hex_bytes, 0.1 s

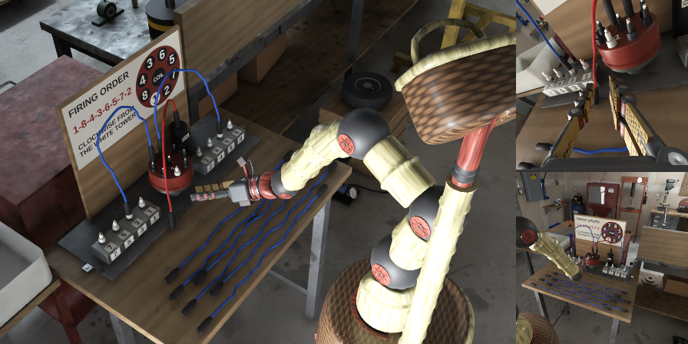R -174 1330 1255, -88 41 23, 40 41 82, 25. Base. Camera 1440, 0 70 71, 100 0 0

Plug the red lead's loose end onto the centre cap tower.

77F7D688780B7DB82FCEB800800800
